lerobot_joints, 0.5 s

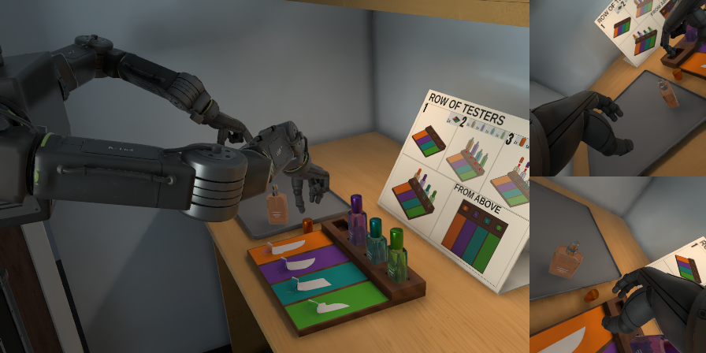R joints 72 6 -90 69 57 -49 28, 579 108 94, -1 -1 -100, 73 68 -1, 39, tips 13 13 104, 20 65 106, 5 65 105, -8 34 55, -18 33 50. L joints 102 80 -120 127 44 -56 69, 458 320 155, 0 0 -100, -100 -10 0, 39, tips 12 -14 105, 20 -65 105, 5 -65 105, -8 -34 55, -18 -33 50. Torso joints 754. Base. Camera 344 -901 604, 13 91 -39, 97 -19 -12
{"right_j1.pos": 72.1, "right_j2.pos": 5.9, "right_j3.pos": -89.5, "right_j4.pos": 68.8, "right_j5.pos": 57.2, "right_j6.pos": -48.8, "right_j7.pos": 28.2, "right_grip.pos": 49, "right_thumb_x.pos": 12.9, "right_thumb_y.pos": 13.1, "right_thumb_z.pos": 104.3, "right_index_x.pos": 20.4, "right_index_y.pos": 64.9, "right_index_z.pos": 105.6, "right_middle_x.pos": 5.5, "right_middle_y.pos": 65.1, "right_middle_z.pos": 105.2, "right_ring_x.pos": -8.5, "right_ring_y.pos": 34.0, "right_ring_z.pos": 55.3, "right_little_x.pos": -18.1, "right_little_y.pos": 32.9, "right_little_z.pos": 49.6, "left_j1.pos": 102.5, "left_j2.pos": 80.4, "left_j3.pos": -120.5, "left_j4.pos": 127.3, "left_j5.pos": 44.2, "left_j6.pos": -55.8, "left_j7.pos": 69.1, "left_grip.pos": 48, "left_thumb_x.pos": 12.5, "left_thumb_y.pos": -13.7, "left_thumb_z.pos": 104.9, "left_index_x.pos": 20.2, "left_index_y.pos": -64.9, "left_index_z.pos": 105.3, "left_middle_x.pos": 5.4, "left_middle_y.pos": -65.4, "left_middle_z.pos": 105.1, "left_ring_x.pos": -8.2, "left_ring_y.pos": -33.7, "left_ring_z.pos": 55.4, "left_little_x.pos": -17.5, "left_little_y.pos": -33.2, "left_little_z.pos": 49.8, "t1.pos": 753.8, "forward.pos": 0.0, "left.pos": 0.0, "turn_left.pos": 0.0}

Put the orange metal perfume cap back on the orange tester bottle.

{"right_j1.pos": 69.3, "right_j2.pos": -2.9, "right_j3.pos": -89.2, "right_j4.pos": 55.4, "right_j5.pos": 61.2, "right_j6.pos": -43.9, "right_j7.pos": 17.2, "right_grip.pos": 49, "right_thumb_x.pos": 13.0, "right_thumb_y.pos": 13.1, "right_thumb_z.pos": 104.3, "right_index_x.pos": 20.4, "right_index_y.pos": 64.9, "right_index_z.pos": 105.6, "right_middle_x.pos": 5.4, "right_middle_y.pos": 64.8, "right_middle_z.pos": 105.1, "right_ring_x.pos": -8.5, "right_ring_y.pos": 34.0, "right_ring_z.pos": 55.3, "right_little_x.pos": -17.7, "right_little_y.pos": 33.0, "right_little_z.pos": 49.2, "left_j1.pos": 105.4, "left_j2.pos": 93.0, "left_j3.pos": -115.3, "left_j4.pos": 120.1, "left_j5.pos": 58.3, "left_j6.pos": -53.1, "left_j7.pos": 45.9, "left_grip.pos": 48, "left_thumb_x.pos": 12.2, "left_thumb_y.pos": -13.2, "left_thumb_z.pos": 104.5, "left_index_x.pos": 20.2, "left_index_y.pos": -65.0, "left_index_z.pos": 105.3, "left_middle_x.pos": 5.4, "left_middle_y.pos": -65.4, "left_middle_z.pos": 105.1, "left_ring_x.pos": -8.2, "left_ring_y.pos": -33.8, "left_ring_z.pos": 55.0, "left_little_x.pos": -17.8, "left_little_y.pos": -33.1, "left_little_z.pos": 49.2, "t1.pos": 753.8, "forward.pos": 0.1, "left.pos": 0.0, "turn_left.pos": 0.0}
